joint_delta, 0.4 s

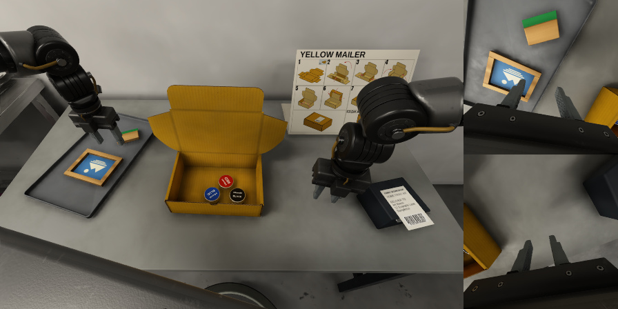R joints 102 22 -112 120 -70 2 6, 439 -154 108, 0 0 -100, -1 -100 0, 35. L joints 107 64 -120 96 -75 7 -50, 470 509 108, -1 -1 -100, 16 -99 1, 60. Torso joints 704. Base. Head 14 52. Camera 123 19 613, 60 15 -78, 25 -97 0

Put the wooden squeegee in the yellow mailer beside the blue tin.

L405362510171537577580500 B500500500
